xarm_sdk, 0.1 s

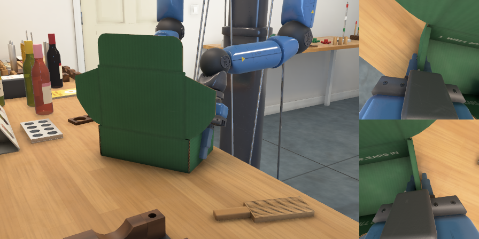R 479 -156 30, 48 -6 -88, 3 -100 8, 17. L 479 82 26, 43 2 -90, 4 -100 0, 13. Base. Camera 1227 413 371, -85 -43 -30, -46 89 0
right.set_servo_cartesian([479.4, -155.5, 30.3, 174.5, -28.2, 4.3])
right.set_gripper_position(152)
left.set_servo_cartesian([478.6, 82.0, 26.0, 179.9, -25.8, 2.3])
left.set_gripper_position(122)
base.move(0.0, 0.0, 0.0)

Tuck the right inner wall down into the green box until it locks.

right.set_servo_cartesian([479.4, -157.4, 13.5, 173.3, -28.2, 4.5])
right.set_gripper_position(122)
left.set_servo_cartesian([479.3, 80.1, 23.0, 179.6, -26.4, 2.2])
left.set_gripper_position(87)
